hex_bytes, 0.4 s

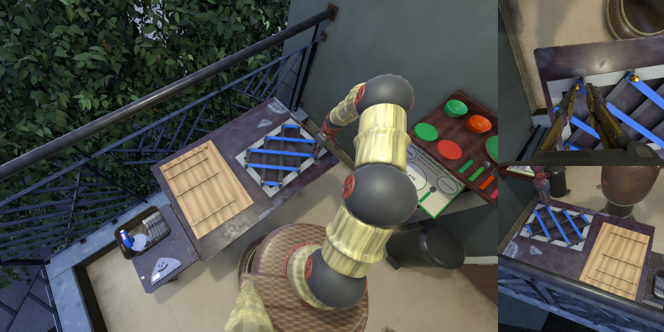R 365 987 552, 0 100 1, -84 0 -54, 23. Base. Camera 1683, 0 90 43, 100 0 0

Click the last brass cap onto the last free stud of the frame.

546B6C75880A80CAC9CD8800800800
